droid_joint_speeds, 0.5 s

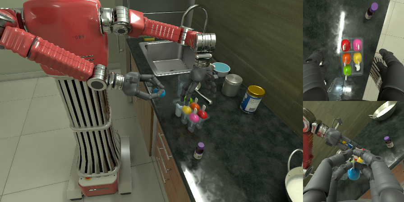R joints 110 -16 -122 91 129 20 118, 359 379 1129, 2 96 -28, 73 -21 -65, 0, tips 18 -7 146, 18 6 146, -18 8 146, -18 -8 147. L joints -32 69 49 116 -104 100 -64, 337 561 1061, 17 4 -99, 28 -96 1, 123, tips 18 70 147, 18 -69 147, -18 -69 147, -18 70 147. Torso joints 520. Camera 957 257 1591, -75 12 -65, 13 99 3

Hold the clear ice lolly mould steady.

[0.26, -0.06, -0.02, 0.13, 0.21, 0.03, -0.63, 1.00, 0.000, 0.000, 0.000, 0.000, 0.000, 0.000, 0.000, 0.000, 0.000, 0.000, 0.000, 0.000, -0.02, 0.04, -0.09, -0.06, -0.03, -0.05, 0.09, 0.03, 0.000, 0.000, 0.000, 0.000, 0.000, 0.000, 0.000, 0.000, 0.000, 0.000, 0.000, 0.000, -0.002]
